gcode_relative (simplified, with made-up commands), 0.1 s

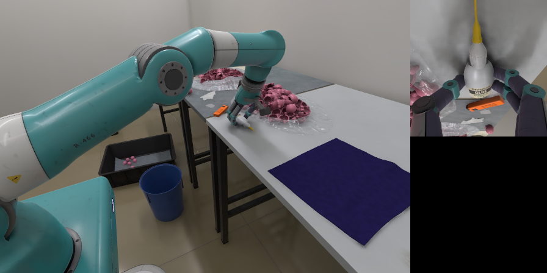R 584 218 758, -3 36 -93, -100 -8 0, 29, tips 0 -22 122, 10 22 123, -10 22 123. Camera 278 -259 1059, 30 78 -54, 91 -40 -7

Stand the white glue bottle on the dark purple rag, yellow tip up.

G91 G1 X0.0 Y0.0 Z0.0 A0.0 B0.0 C0.0 S14.3
